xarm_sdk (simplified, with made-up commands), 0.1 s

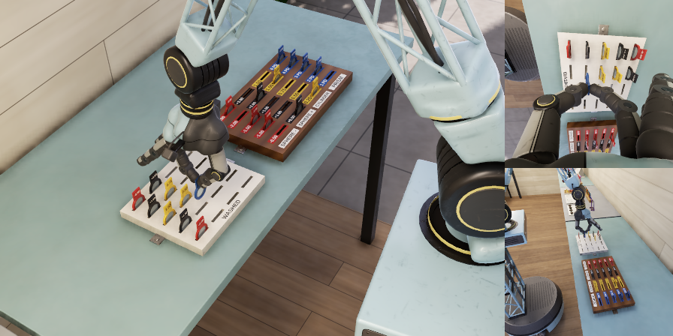R 571 -41 113, 10 -2 -99, 98 -14 11, 0, tips 0 -12 175, 30 114 166, 0 9 177, -30 116 164. Camera 69 738 996, 32 -65 -69, -91 -41 -4
arm.set_servo_cartesian([571.4, -40.8, 112.8, 173.9, 0.2, 82.0])
arm.set_gripper_position(0)
arm.move_thumb(0.0, -12.1, 175.0)
arm.move_index(30.3, 113.6, 166.4)
arm.move_middle(0.0, 9.2, 177.1)
arm.move_ring(-30.3, 115.6, 164.5)

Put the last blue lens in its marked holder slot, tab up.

arm.set_servo_cartesian([567.4, -61.5, 137.6, 174.0, 0.2, 82.0])
arm.move_thumb(0.0, -3.4, 171.4)
arm.move_index(30.3, 109.8, 169.5)
arm.move_middle(0.0, -4.5, 171.4)
arm.move_ring(-30.3, 107.6, 170.0)
